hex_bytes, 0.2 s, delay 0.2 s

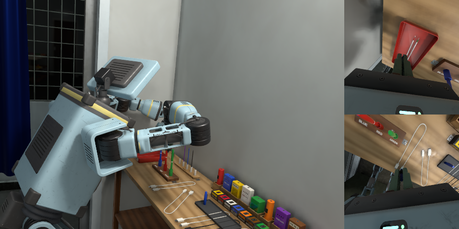R 23 476 1436, 0 100 1, 94 0 -35, 9. L -53 576 1817, -40 91 9, 47 29 -83, 3. Base. Camera 678, 2 21 98, 100 -9 0

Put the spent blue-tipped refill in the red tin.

800800800800800800FFF83182C8908177977FDFFF800800800
